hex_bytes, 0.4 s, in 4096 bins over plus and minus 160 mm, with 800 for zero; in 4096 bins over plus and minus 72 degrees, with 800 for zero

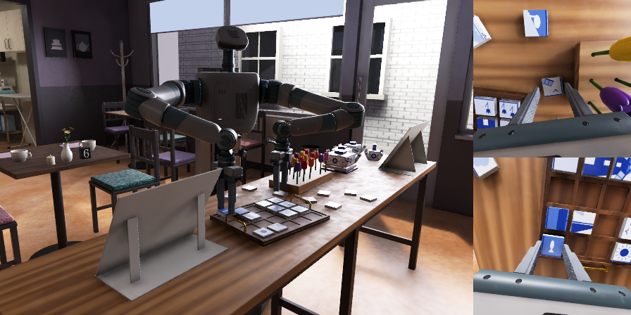R -33 488 1263, 0 100 0, 64 0 -77, 51. L 200 495 1556, 0 100 -1, 56 1 83, 61. Base. Camera 1276, 0 23 97, 100 -1 0

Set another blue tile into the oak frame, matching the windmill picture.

7E97F5808800800800ABA8067F280980080080085A800800800
